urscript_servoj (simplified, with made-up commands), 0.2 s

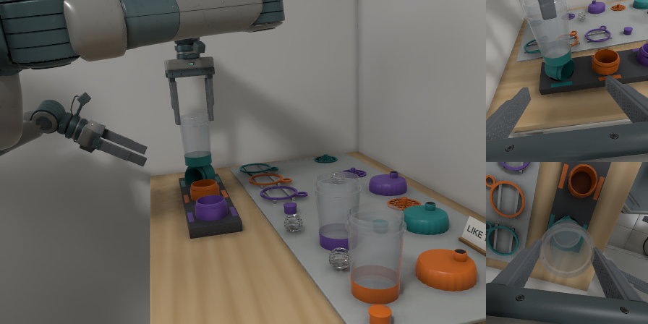R joints 95 41 -96 100 -86 87 -160, 623 -231 215, 0 0 -100, -62 79 0, 84. L joints 39 26 -65 124 29 -54 23, 528 -104 132, 43 -75 -50, -87 -50 0, 128. Torso joints 796. Base. Camera -547 -785 427, 91 32 -26, 32 -95 -7
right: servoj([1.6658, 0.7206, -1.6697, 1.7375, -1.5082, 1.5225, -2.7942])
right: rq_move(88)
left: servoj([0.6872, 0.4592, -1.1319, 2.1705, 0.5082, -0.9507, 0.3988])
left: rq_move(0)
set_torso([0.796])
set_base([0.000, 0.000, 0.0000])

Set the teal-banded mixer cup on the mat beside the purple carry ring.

right: servoj([1.6651, 0.7215, -1.6680, 1.7430, -1.5150, 1.5227, -2.8504])
right: rq_move(106)
set_base([0.000, 0.000, 0.0005])
